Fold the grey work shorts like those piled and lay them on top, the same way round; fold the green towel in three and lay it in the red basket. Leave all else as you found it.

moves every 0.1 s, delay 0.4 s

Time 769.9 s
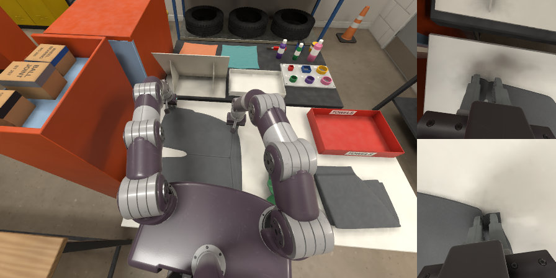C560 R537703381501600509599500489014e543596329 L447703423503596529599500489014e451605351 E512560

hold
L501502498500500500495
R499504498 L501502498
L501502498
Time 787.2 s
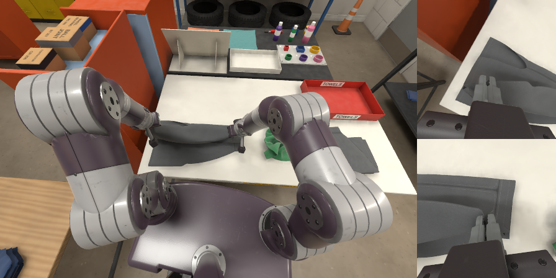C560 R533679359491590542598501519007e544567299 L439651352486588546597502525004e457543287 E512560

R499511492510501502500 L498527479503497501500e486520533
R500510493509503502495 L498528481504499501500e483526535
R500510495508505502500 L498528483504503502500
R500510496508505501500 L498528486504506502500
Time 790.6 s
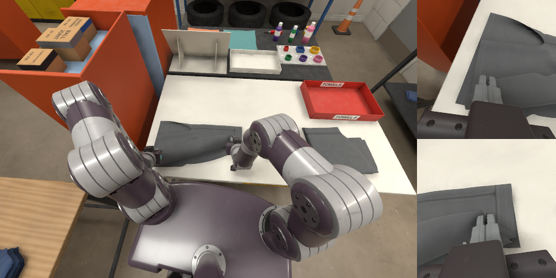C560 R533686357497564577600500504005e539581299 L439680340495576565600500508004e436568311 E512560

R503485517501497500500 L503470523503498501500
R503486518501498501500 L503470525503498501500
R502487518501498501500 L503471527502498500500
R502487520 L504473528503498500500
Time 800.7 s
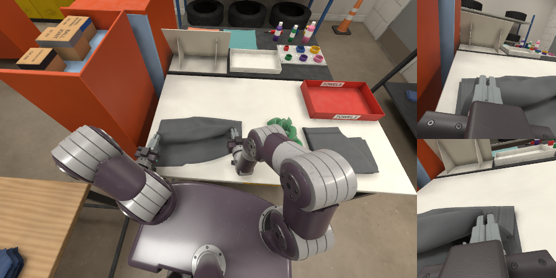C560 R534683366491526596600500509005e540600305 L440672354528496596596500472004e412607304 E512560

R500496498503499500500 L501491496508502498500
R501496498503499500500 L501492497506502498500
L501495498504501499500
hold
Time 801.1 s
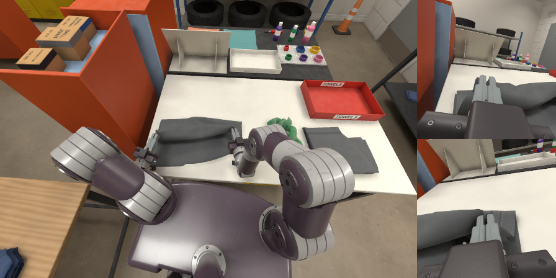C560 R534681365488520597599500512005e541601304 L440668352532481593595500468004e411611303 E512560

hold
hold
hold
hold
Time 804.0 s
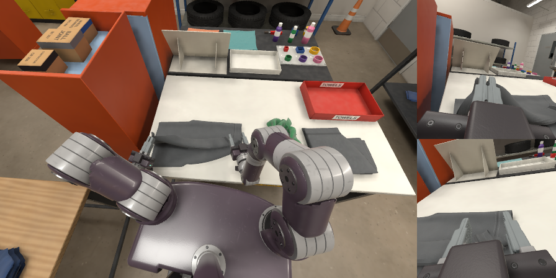C560 R536681355486518597599500514055e543601303 L436667348533475591594500465004e408614298 E512560

R492473492486496497503
R490470495486496497500
R489470496487497497500
R490472497489497497500
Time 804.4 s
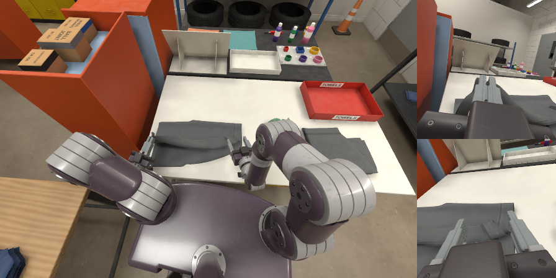C560 R534674347481533592598500520070e544583299 L436667348533474591594500465004e408614299 E512560

R491476498491498498500
R495485499494499499500
R499494499498499500503
hold
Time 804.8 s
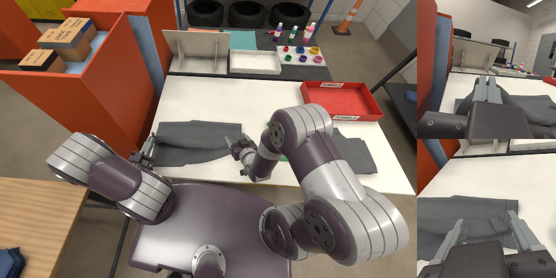C560 R530662345478552583597500525073e544561290 L436667348533474591594500465004e408614299 E512560

Re498498504
R501499500500500500500
hold
hold
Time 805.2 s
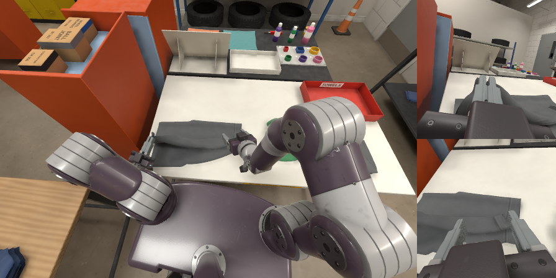C560 R528657345478557579596500527076e544556286 L436667348533475591594500465004e408614299 E512560

hold
R496499500499498498500
R491498500497495496500
R488498500496493494500
R487498501495492494500
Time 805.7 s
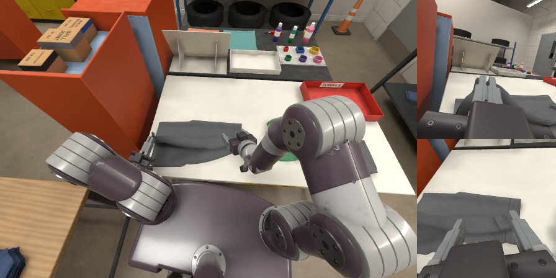C560 R528657345478557579596500527076e544556286 L436667348533475591594500465004e408614299 E512560

R485498501495491494500
R483499501494490493500
R481499501494490492500
R480498501494490491503
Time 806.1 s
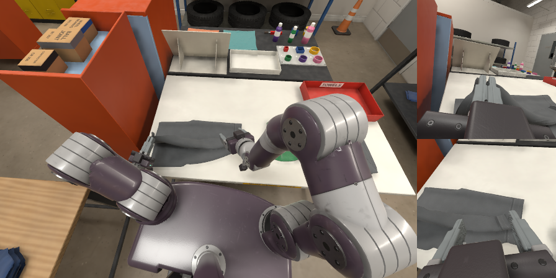C560 R523656346476562574594495534076e543553285 L436667348533475591594500465004e408614299 E512560

R478498501493489491500
R477499501493488491500
R476500502493488491500
R476500502493488491500
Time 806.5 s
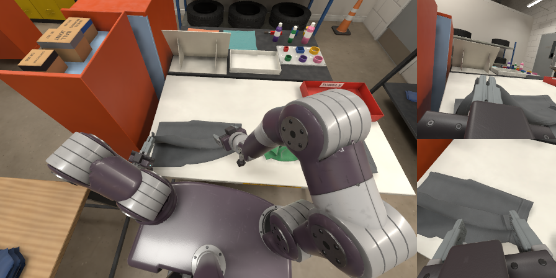C560 R515656346473571565587489548076e540550284 L436667348533475591594500465004e408614299 E512560

R475500501493487491500
R474500501494486491503
R473500502495486492500e486507507
R472501502496486493500e486508507
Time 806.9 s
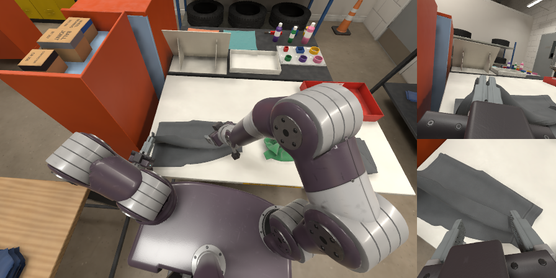C560 R505656348474581552575483564079e536549286 L436667348533475591594500466004e408614299 E512560

R471502500495485493500e485509509
R472501500495485493500e483510509
R473501501496486493500
R474502502496487493500
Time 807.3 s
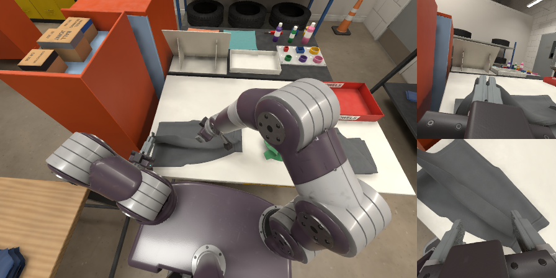C560 R494656349476589539558481579082e530551289 L436667348533475591594500466004e408613299 E512560

R475503502496488494500
R476502502497489495503
R478502502497490495500
R480502501497490495500
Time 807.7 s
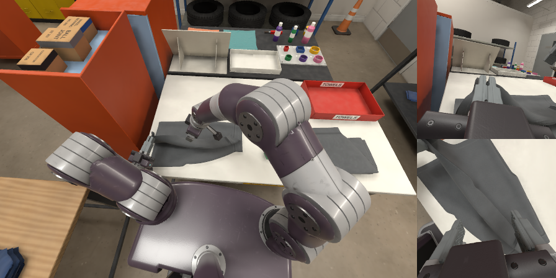C560 R482657350479594528538481591082e523555293 L436666348533475591594500466004e408613299 E512560

R483502501498491496500
R486502500498493497500
R492500499499496498500
R498499499
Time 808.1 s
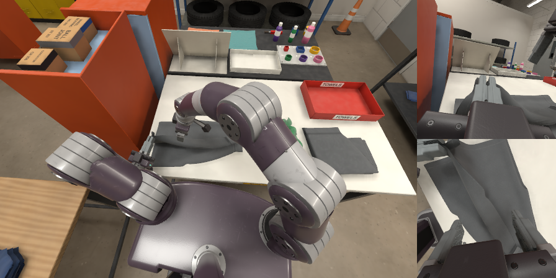C560 R472659351484597519521484597085e516561297 L436666348533475591594500466004e409613299 E512560

hold
hold
R494502500499500502496
R487506501498500504491
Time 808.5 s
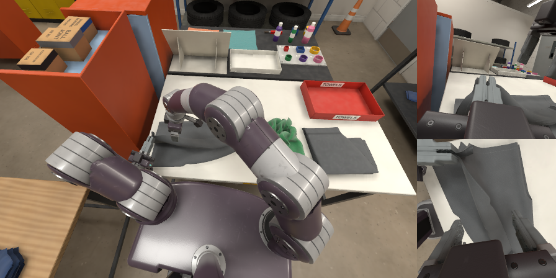C560 R467659351487598516511486598085e513564298 L437666348533475591594500465004e409613298 E512560

R483509501498500505500
R481511501497499506494
R481512500497499507500
R482514500497499507500
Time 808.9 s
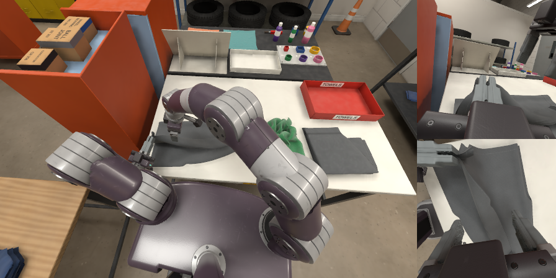C560 R465660352485598515512487598076e512566300 L436666348533475591594500465004e408613299 E512560

R483517499498499506500
R485519499498500504497
R488519499498500503500
R490519499498500503500
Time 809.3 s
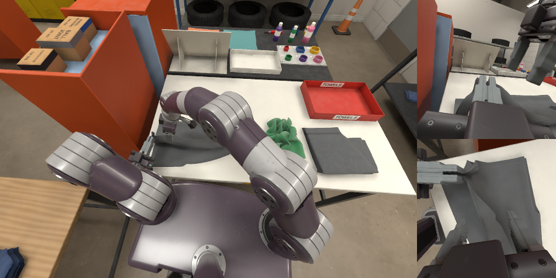C560 R457665352477597510512492599070e509573303 L437666348533475591594500465004e409613298 E512560

R493517499
R495514499499499502500
R498508499
R500502499500500501500
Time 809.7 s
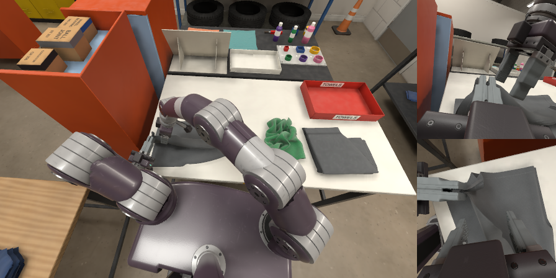C560 R450674352472596507512496599067e506581306 L437666348533475591594500465004e409613298 E512560

hold
hold
R501499499500500500485
R501499498
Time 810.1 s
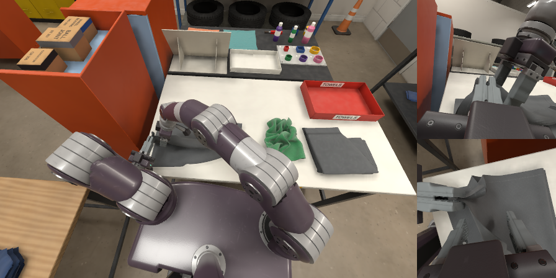C560 R448679352470595505511498599067e505585307 L437666348533475591594500465004e409613298 E512560

hold
hold
hold
R501499499500500500485
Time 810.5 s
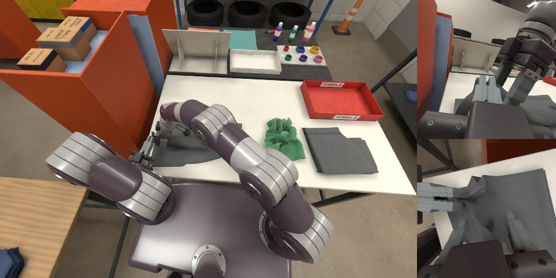C560 R448679352469595505511498599052e505585307 L437666348533475591594500465004e409613299 E512560

hold
hold
R500499498
R500499498500500500486
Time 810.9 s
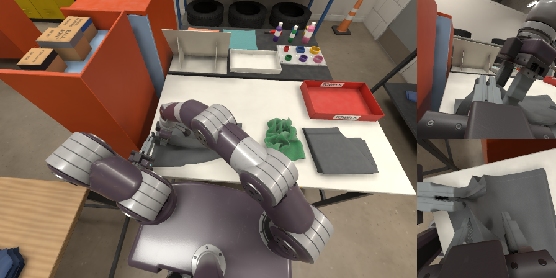C560 R448679352469595505511498599039e505585306 L437666348533475591594500465004e409613298 E512560

hold
hold
hold
R501499498501500500490
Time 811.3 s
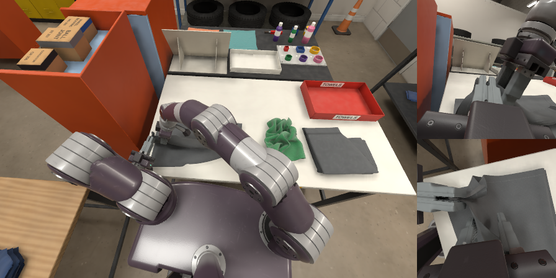C560 R448679352470595505511498599023e505585306 L437666348533475591594500465004e409613299 E512560

R501499498501500500490
R501499498500500500497
hold
hold
hold
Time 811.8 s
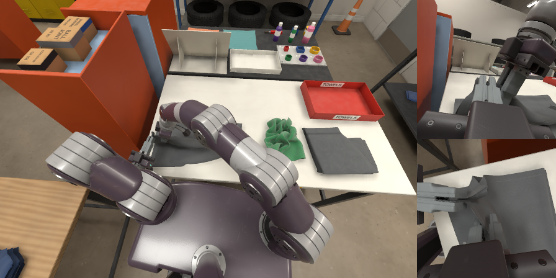C560 R448679352470595506511498599013e504584306 L437666348533475591594500465004e409613298 E512560

R501499499500500501495
R501499498500500501495
hold
hold
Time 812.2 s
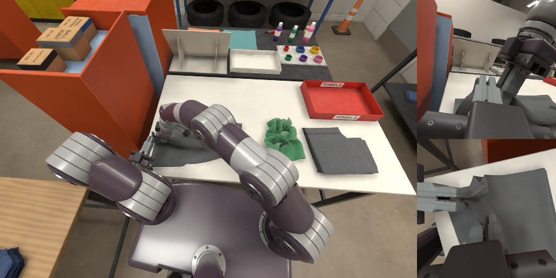C560 R448679351470595505511498599010e504584306 L437666348533475591594500465004e409613299 E512560

hold
hold
hold
hold
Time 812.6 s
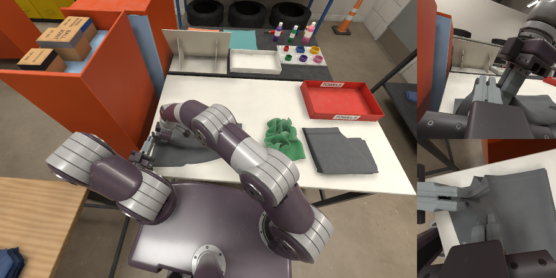C560 R448679351469595505511498599006e505584306 L437666348533475591594500465004e409613299 E512560

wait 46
L500499498500500500534
L499499495
L494498488
L490496484
L487492487497501501500
L487487492493502503500
R501499499 L486484495491503504500
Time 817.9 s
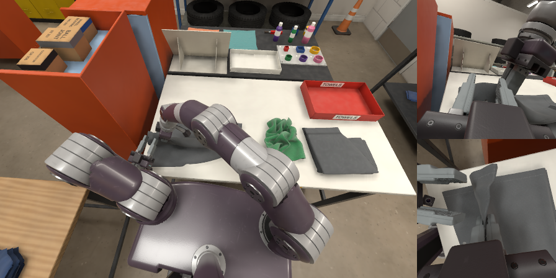C560 R448679351469595505511498599006e505584306 L435666346533475591594500465038e407613296 E512560

L485483497490503504504
L483481497488503505500
L482481497487503506500
L483481498486502506500
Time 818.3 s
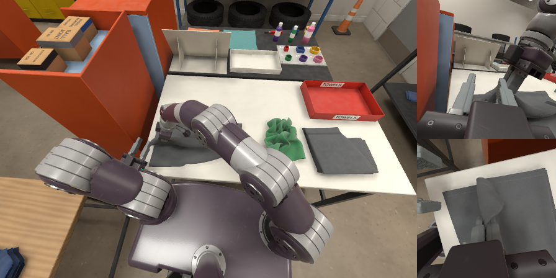C560 R448679351469595505511498599006e505584306 L429662342536484592593500463038e405602289 E512560

L484482499485501506500
L485482502485500506500
L485484505486498506504
L486485508486497506500
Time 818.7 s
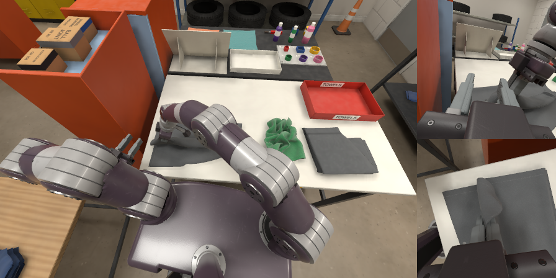C560 R448679351469595505511498599006e505584306 L422654341540504591592500460042e407583285 E512560

L487486510487497506500
L490488511488497506500
L492489511489497505500
L493491510490498504500
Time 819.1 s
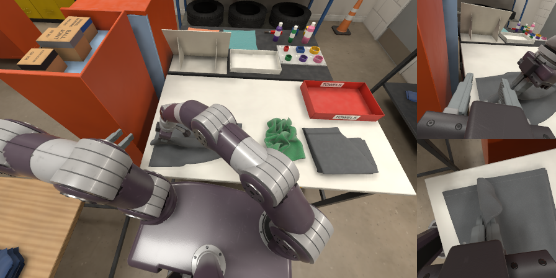C560 R448679351469595505511498599006e505584306 L415648344537528589592499462046e415566285 E512560

L495493508492498503500
L497496505495499502500
L500498501
hold
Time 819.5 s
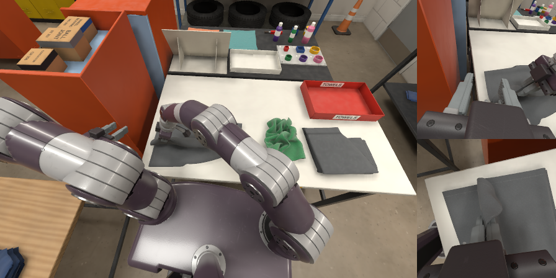C560 R448679351469595505511498599006e505584306 L411644349531545583594499465046e423556287 E512560

hold
hold
hold
hold
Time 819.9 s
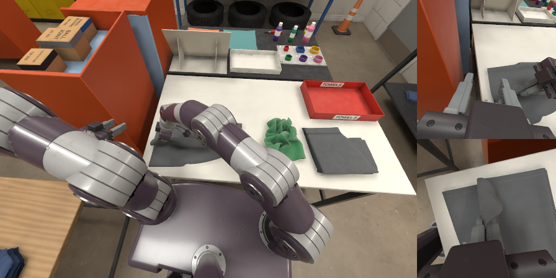C560 R448679351469595505511498599006e505584306 L410643350530550581594499466046e425554288 E512560

L502499499
hold
hold
hold
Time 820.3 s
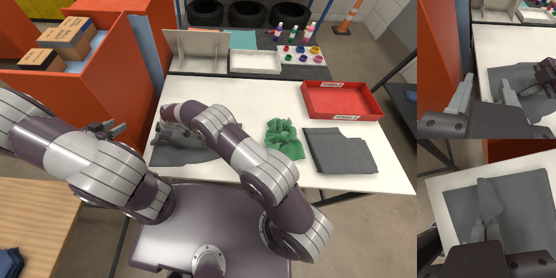C560 R448679351469595505511498599006e505584306 L410643350530550581594500466046e425554288 E512560

hold
hold
R501499500
R501499503 B497500500
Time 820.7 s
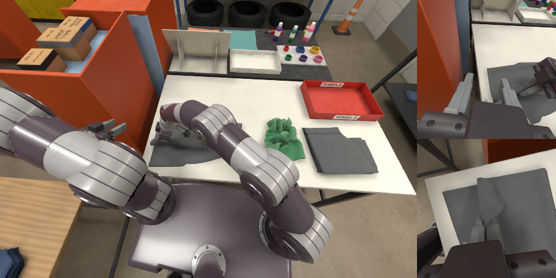C560 R448679351469595505511498599006e505584306 L410643350530550581594500466046e425554288 E512560

R502499505 B494500500
R502499506 B492499500
R501498507 B490499500
R502498511 L501498498 B488499500
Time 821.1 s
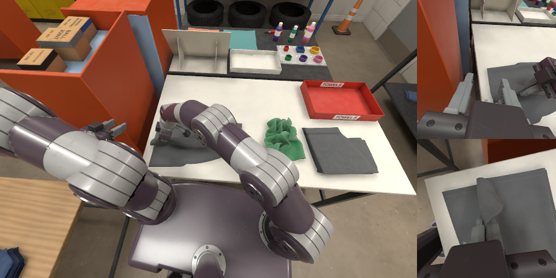C560 R448679352469595505511498599006e505585306 L410643350530550581594499466046e425554287 E512560

R503498513 B487499500
R503499513 B486499500
R502499514 B485499500
R502499514 B484498499
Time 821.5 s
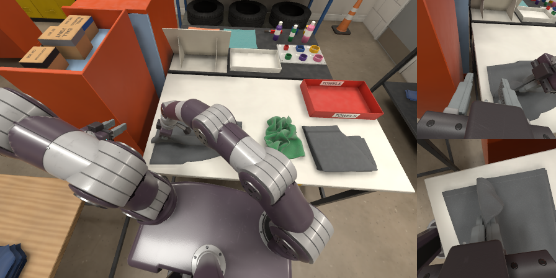C560 R449679356469595505511498599006e505587308 L410643350530550581594500466046e425554287 E512560

R502499515 B484498499
R503499514 B485499500
R503499513 B486499500
R502499512 B487499500
